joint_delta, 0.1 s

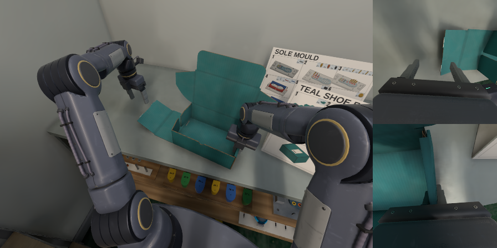R joints -43 45 -25 96 -1 50 30, 452 -24 28, 0 0 -100, -9 -100 0, 9. L joints 27 34 1 64 -12 78 -32, 502 464 101, -2 -14 -99, -13 -98 14, 80. Torso joints 472. Base. Head 23 50. Camera 43 31 631, 59 25 -77, 39 -92 0

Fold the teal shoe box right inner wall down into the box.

R512499498503497496490496 L523535493505507451499510 B500500500 E500500
